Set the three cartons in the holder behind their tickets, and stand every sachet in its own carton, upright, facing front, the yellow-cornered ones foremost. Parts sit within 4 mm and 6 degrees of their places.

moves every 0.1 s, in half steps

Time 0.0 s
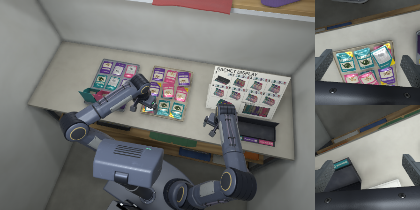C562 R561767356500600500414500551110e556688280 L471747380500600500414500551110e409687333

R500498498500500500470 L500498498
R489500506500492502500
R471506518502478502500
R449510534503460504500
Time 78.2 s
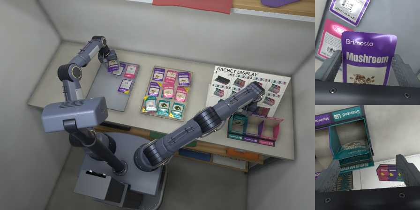C562 R597781389492600496407494537089e540706346 L409794483516599494403515483079e377714414

R370474552493550523500 L589478435486462482500
R370480554491552523500 L591480435484460484500
R370482554491550523500 L591480435484460484500
R366484555491550525500 L593480435482460484500
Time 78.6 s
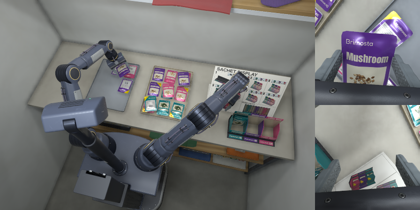C562 R570777401475597496429484569089e533700347 L429790469530595491414523454079e379707408

R370484552491550523500 L589482437482462484500
R368484553489550523500 L593482437480462483500
R368482553487548523500 L593482437478460485500
R370482554487546524500 L591484439476460485500
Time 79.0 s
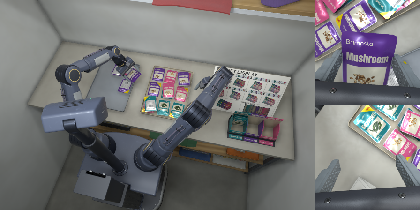C562 R542773412459591500461482590089e527697348 L449786456544589488434522428079e383702404

R368482553487546524500 L593482437476462485500
R370482552487546524500 L591482439476462485500
R370482554487546524500 L591482439474464486500
R376482550485542524500 L582484446476468487500e519498496
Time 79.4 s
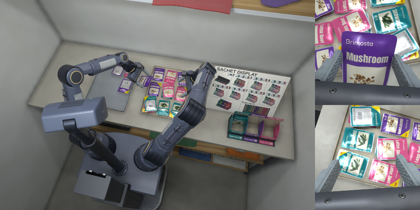C562 R515770424444583507496488599089e523695350 L469783443556582486459512409079e388700401

R383482545485538524500 L575484453477470489500e516500498
R407486536489530521500 L555486463481478491500e514500498
R432490525492522515500 L540490471487484492500
R464494515495514507500 L522494483493492495500
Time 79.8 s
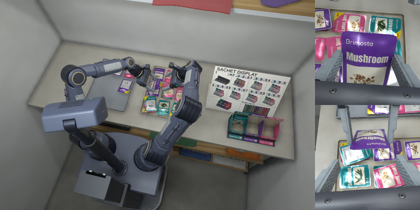C562 R494767432435575513520500598089e520694352 L482780435564575485477501403079e391699400

hold
hold
hold
R498498498
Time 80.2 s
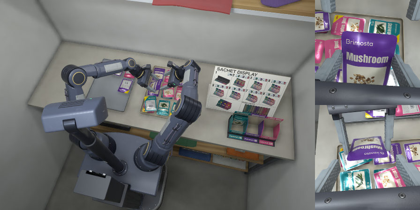C562 R493767433435574515522500597089e519694352 L483780435565575485477500403079e391699400

R496502498
R484514500
R471526502
R469528504
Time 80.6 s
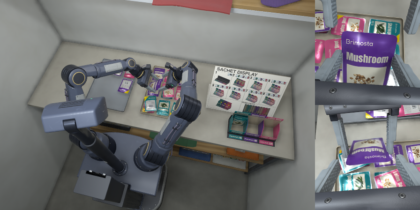C562 R489771433435574515522500598089e519694353 L483780435565575485477500403079e391699400

R473524505
R481518504
R488512500500500500488
R494504499
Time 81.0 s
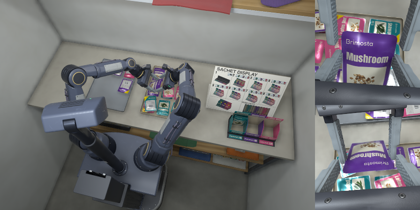C562 R486774434435574514522501598089e519695356 L483780435565575485477500403079e391699400

R496500498
hold
L498498498500498500513
hold
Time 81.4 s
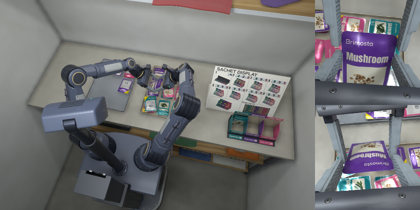C562 R486774434435574514522501598079e519695356 L483780435565575485478500403079e391699400

hold
L500498500500500500500
hold
L498500498
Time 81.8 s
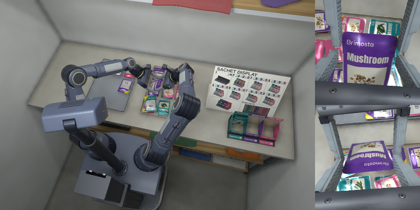C562 R486774434435574514522501598079e519695356 L483780435565575485478500403092e391699400

R502496498 L494496497
R517478496502498498500 L477476503
R533462494507492495500 L454458510502502500500
R536460501518476484500 L422470526509510507500
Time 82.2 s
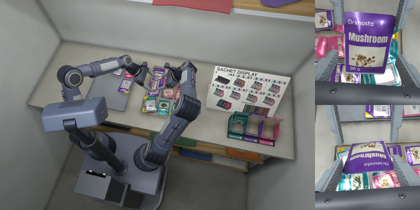C562 R491769434436576514517496598079e519694354 L476775437564575485476501403092e388697398

R533470512532460474500 L395494545516518514500
R525480521536450468500 L384518557520524519500
R523484523535444464500 L379532561523530521500
R521486521533442466500 L381536561523532521500
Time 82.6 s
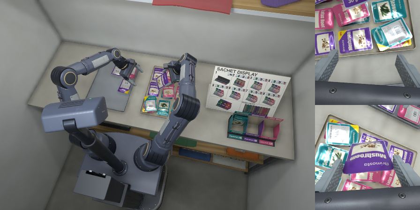C562 R497765438451586513476472593079e518694355 L452779449550586487458512410092e381697397

R519486521531440466500 L381538561521532523500
R521486521527438465500 L381540561519532523500
R522486519524438467500 L383540561519532523500
R522486519521436466500 L381540565519532525500
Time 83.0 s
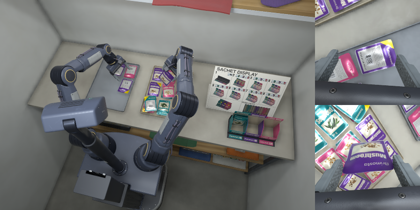C562 R501763443467594512431467564079e517695358 L426788463533594490436515425092e378701402

R522484519516436468500 L385538564517532524500
R522484519514434468500 L383538563517534524500
R522484519512432469500 L383536563515534524500
R522482517508432469500 L385534564513532524500
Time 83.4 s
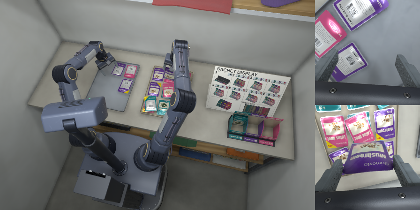C562 R506759448485598509403483518079e516697363 L401796477514599496417509445092e375707408

R520484515504438470500 L398530557511530524500
R519484512501448476500 L415524547510524519500
R515488508500460482500e499510520 L435518536506518515500
R508492503501476490500 L463508519503510508500
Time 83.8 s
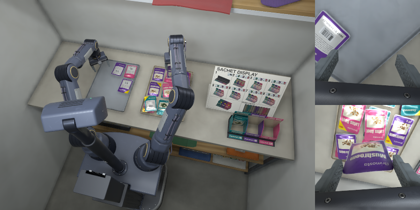C562 R510757451498600507401499483079e514699367 L384801487501600499408500460092e373714414

hold
L500498498
R500498498500502500500 L502498498502500500500
hold
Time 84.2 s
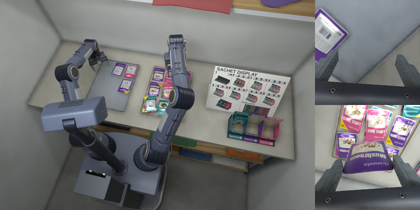C562 R510756451499600507402500482079e514699367 L384801487500600500408500461092e373714414

L500498498
B500499499
B500492495
B499478486
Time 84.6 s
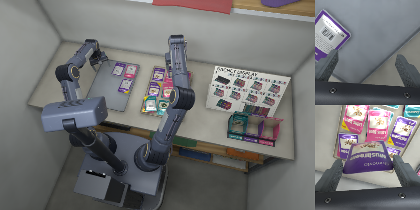C562 R513756450499600507401500483079e516699367 L387801487501600500408501462092e375714414

B498464477
B497451468
B496445464
B496443463
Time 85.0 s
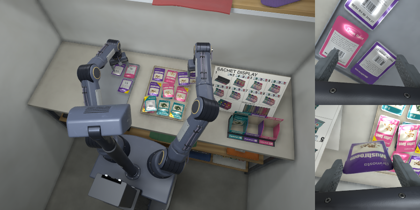C562 R546756435500600508400500493079e538699354 L424801484500600500404500471092e402714413

B496445464
B497453469
B498464476
B499477485
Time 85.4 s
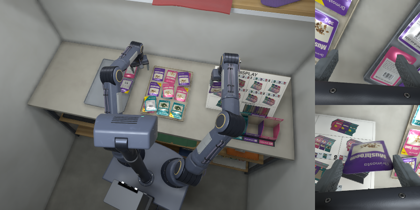C562 R573756419500600508400500501079e559699338 L456801479500600500402500479092e430714409

B500489492
R492498501 B502488491
B504475483
B506460474
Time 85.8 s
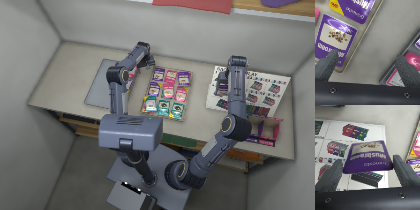C562 R583756413501600507400501505079e567699332 L469802477501600500402501483092e440714409

B508449467
B508443463
B507444463
B507450466
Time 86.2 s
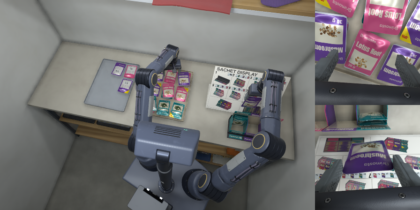C562 R619757393501600508401500516079e592699315 L512801469500600500400500493092e473714404

B506459472
B504471481
B502487491
hold
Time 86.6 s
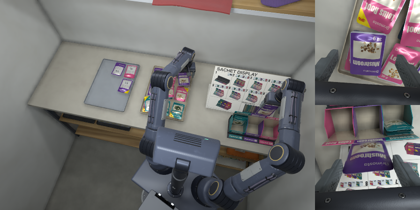C562 R632757383501600508402500521079e604699304 L529801464500600500400500498092e491714401

hold
hold
hold
hold
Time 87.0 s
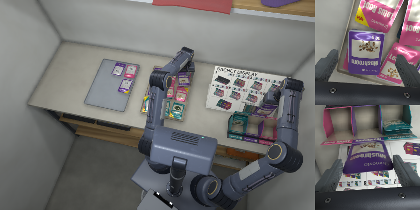C562 R632756383502600507402500521079e604699305 L528801464500600500400500498092e491714401

hold
hold
R496526493 L501520518500500500493
R497552488502502499500 L501544537500498500500
R497564488 L501560537
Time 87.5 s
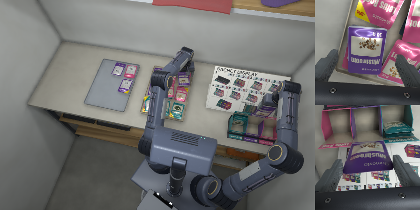C562 R631762382502600508402500521079e605698303 L528806469500600500400500498092e493720404

R496560491 L502558524
R498560494500502500500 L501548510
R499564496 L501540502
R500570500 L499526498
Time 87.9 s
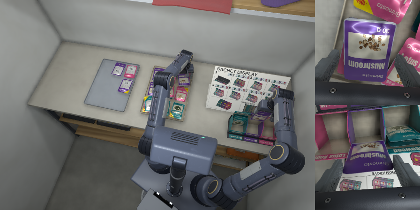C562 R631776381502600508403500522079e606700304 L529817472500600500400500497085e495727408

R501572502 L499518496
R501570502 L499508498
R501562502 L499504498500500500489
R500546500
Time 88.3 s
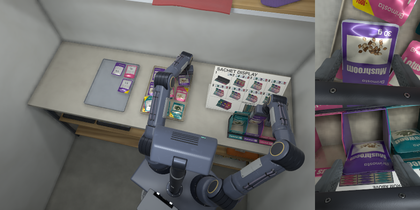C562 R631791382502600508403500522079e609703308 L529820472500600500400500497080e495728409

R500532500
R498522499
R498516501
R500510500
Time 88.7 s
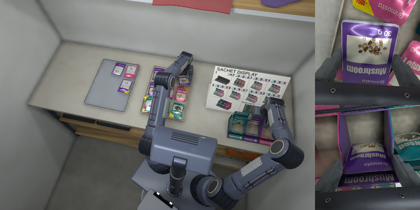C562 R631797383502600508403500522079e610705309 L529820472500600500400500497079e495728409

R499508498
R499504498
hold
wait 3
R501500496 L501500498
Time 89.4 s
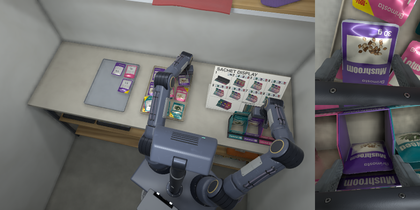C562 R631798383502600508403500522079e610706310 L529820472500600500400500497079e495728409

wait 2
R499500498
hold
R499500498500500500503 L499496498
L499478498
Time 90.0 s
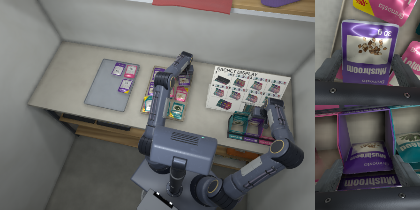C562 R631798383502600508403500522079e610706310 L529819472500600500400500497079e496728409

L501454496
R499498498 L502432485501506498500
R499492498 L504420468501516496500
R499476498 L511422441500532492500
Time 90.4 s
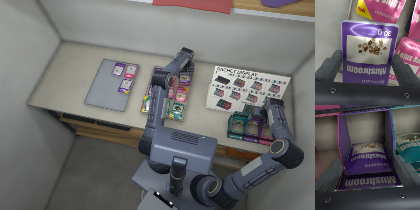C562 R631798383502600508403500522082e610705310 L530805468503600500400503506079e493720405

R499458498 L522430418499548490500
R498436499 L533440405499556488500
R495420497501504504507 L536448402500556485500
R481408492498522515500 L543454402502556483500
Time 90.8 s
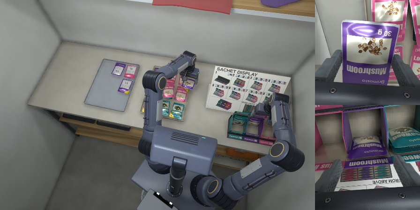C562 R631783382500600508403498525082e608702306 L537793448512599498411512545079e484706394

R465408486495540528500 L547456403504556482500
R455426487494552539500 L553458403506558482500
R450450490491558546500 L556460405507556480500
R448466493486562549500 L560462406509556479500
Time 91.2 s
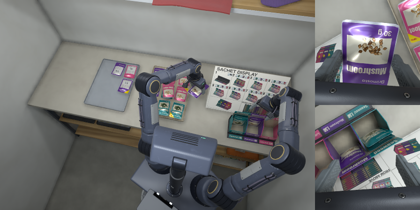C562 R621769380474596508425475561089e607700304 L549784427525597495440519578079e478698386

R447474495482562550500 L563464409511556479500
R448478499478560549500 L569464408513554478500
R449480503474556550500 L571464409515552478500
R450480507472552551500 L572468413517550477500
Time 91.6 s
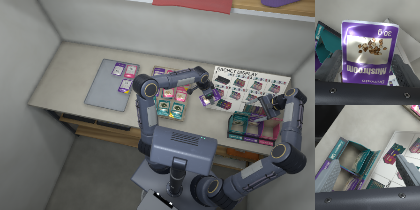C562 R610764381444582510470469590089e609702305 L564777408538592493479516596079e475695381

R451478511468552552500 L575468414519552477500
R454476514466548550500 L569472424517544479500
R455476516464544551500 L565476431515540479500
R463478516470534543500 L552480445514532484500
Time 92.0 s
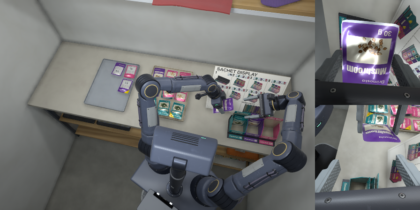C562 R601759384422560515511490599089e612705307 L579772392549587490513504599079e478694380

R473484513476524533500 L537484459511522487500
R485490506486514518500 L521490478504510493500
hold
R498498499 L498500499500500500500
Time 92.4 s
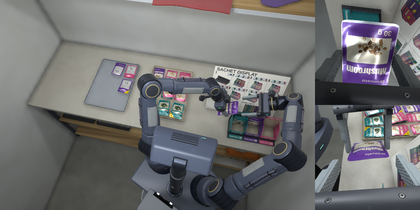C562 R598758386417552517520500598089e613707308 L583770389551585489520500598079e480695380

hold
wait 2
L498498501
hold
hold
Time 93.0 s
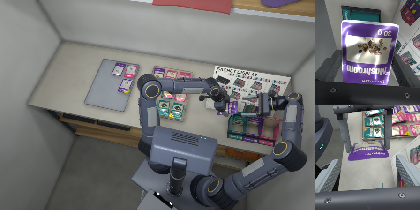C562 R598758386417552517520500598089e613707308 L582770389551585490520500598079e480694380

hold
R482510503
R464520505e501502502 L498498499
R462520506
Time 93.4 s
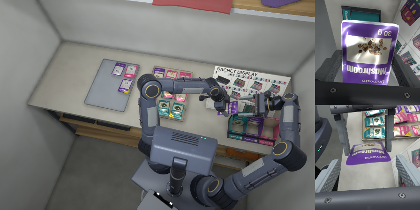C562 R594761387416552517520500598089e612706308 L582770389551585490520500598079e479695380

R468516504
R478512504
R484508502500498500488
hold
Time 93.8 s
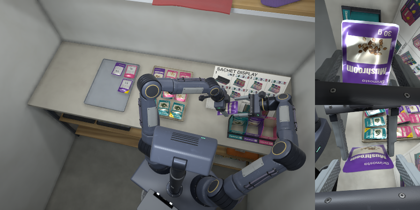C562 R589763388416552516519500598089e612706308 L582770389551585490520500598079e479695380

hold
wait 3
L498500501500500500513
hold
hold
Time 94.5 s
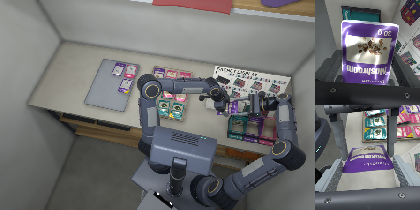C562 R589763388416552516519500598079e612706309 L582770389551585489520500598079e479695380

L498498499
hold
hold
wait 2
R501496498 L496494499
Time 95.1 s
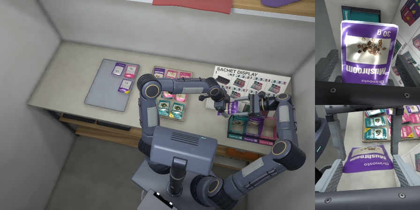C562 R590763387416552516519500598079e612706309 L582770389551585490520500598092e479695380

R515488494 L482474503
R533476491503500497500 L465454509500498500500
R544470486509492485500 L438466533494486510500
R547468482516482473500 L418492559487472520500
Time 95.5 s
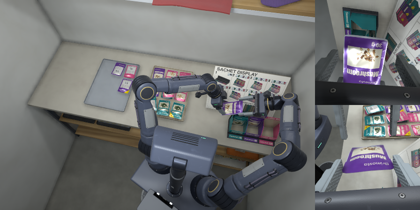C562 R596759386418556516517497598079e612706307 L575764392549586491515502599092e473692376

R541472481522474465500 L409518580483462523500e476502504
R539478482525468460500 L407534588484456525500
R535484483524462458500 L408544592484454527500
R535488483522460459500 L412546589486454526500
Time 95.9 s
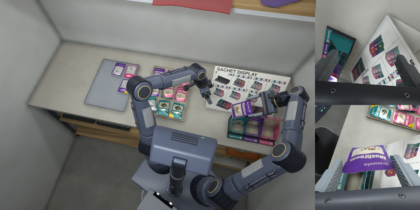C562 R605754382434574510491478597079e609703306 L556770411536593493483514597092e469693378

R533494483521458461500 L414548589490454523500
R535498485521456461500 L414548591492452523500
R534502487518454464500 L418548590493454520500
R536504486514452465500 L419550592495454520500
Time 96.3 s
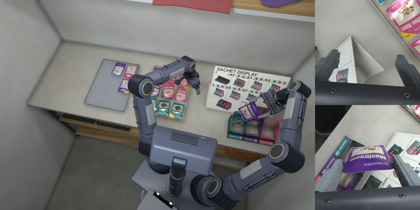C562 R613754379455589504453472584079e607700305 L537781431522597495448516584092e471696383

R534510489512452466500 L421550591494454518500
R537516490512450466500 L419552594496452518500
R539524492508448469500 L423552593498452517500
R542528493506446469500 L422552591500452516500
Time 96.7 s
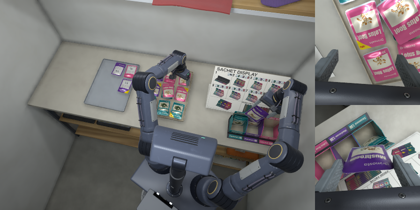C562 R621758378478597499420482557079e605699305 L520792451510599497420510560092e474704392

R536530497506452474500 L430550587502456514500
R534532497502456477500 L434548581503458512500
R529528499501464481500 L447538566503466510500
R522524498500474485500 L461528549502474508500
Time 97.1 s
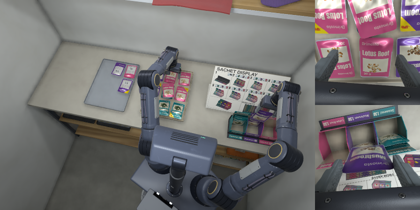C562 R629765378495600497404496528079e605699305 L506802468502600499406502533092e477714402

R512512497500486492500 L480514526503486503500
hold
hold
hold
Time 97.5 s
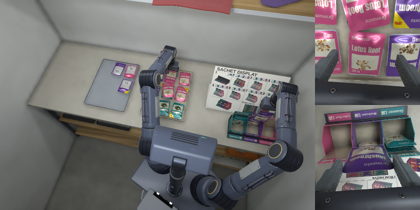C562 R630766378499600497402500522079e605700305 L504804472500600500404500527092e478716404

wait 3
L501498498
hold
L501498498
hold
hold
R500514500502500499500 L509520527500500500492
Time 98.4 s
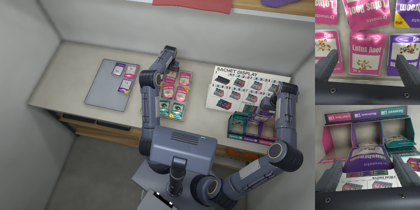C562 R630766378499600496402500522079e605700305 L504804472500600500404500527092e478716403

R501532502 L518542553
R501550504 L518558551
R501560502 L511560534
R499568498 L504550515
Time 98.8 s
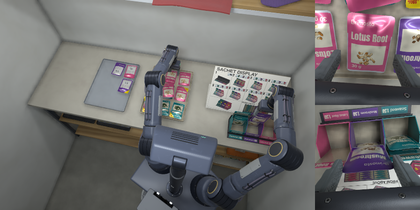C562 R630776379499600497402500522079e607701307 L507816482500600499404500527084e483730412

R500574500 L501538504
R501572502 L499526498
R501560502 L499520498
R500546500 L499510498
